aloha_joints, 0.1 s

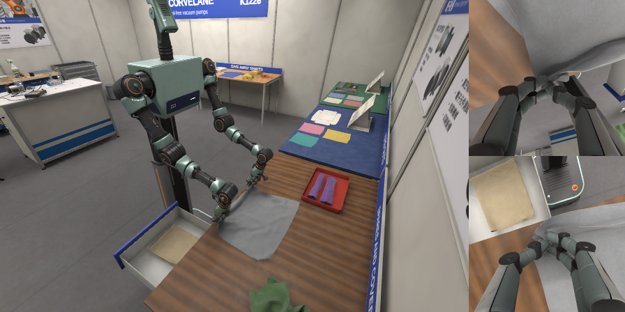R joints 22 -6 52 -4 -93 -73, 445 -176 864, -31 2 -95, 23 97 -6, 0, tips 0 -5 145, 12 7 146, -12 5 148. L joints 23 -7 52 -1 -92 73, 445 159 863, -31 -6 -95, -32 -93 17, 0, tips 0 6 144, 12 -6 146, -12 -4 145. Torso joints 934. Base. Camera 924 -718 1716, -47 69 -55, 83 56 -2
[0.394, -0.118, 0.900, -0.026, -1.604, 1.278, 0.00, 0.000, 0.006, 0.144, 0.012, -0.006, 0.146, -0.012, -0.004, 0.145, 0.388, -0.107, 0.914, -0.064, -1.615, -1.266, 0.00, 0.000, -0.005, 0.145, 0.012, 0.007, 0.146, -0.012, 0.005, 0.148, 0.934, 0.000, 0.000, 0.000]

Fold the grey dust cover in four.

[0.385, -0.117, 0.904, -0.023, -1.609, 1.277, 0.00, 0.000, -0.017, 0.130, 0.012, 0.012, 0.136, -0.012, 0.010, 0.137, 0.381, -0.108, 0.912, -0.066, -1.616, -1.265, 0.00, 0.000, 0.020, 0.129, 0.012, -0.011, 0.137, -0.012, -0.017, 0.135, 0.934, 0.000, 0.000, 0.000]
